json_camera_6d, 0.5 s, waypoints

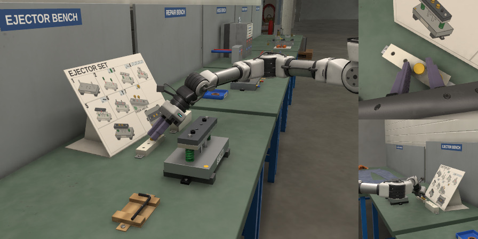R -87 50 1083, -65 76 -1, -35 -29 89, 29. Base. Camera 435, -2 -95 -32
{"arm": {"position": [-0.087, 0.050, 1.083], "rotation": [-0.671, -0.586, -0.455, -0.349, -0.292, 0.890], "gripper": 0.029}, "base": [0.000, 0.000, 0.000]}

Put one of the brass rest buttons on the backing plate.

{"arm": {"position": [-0.087, 0.049, 1.082], "rotation": [-0.671, -0.585, -0.455, -0.349, -0.292, 0.890], "gripper": 0.000}, "base": [0.000, 0.000, 0.000]}
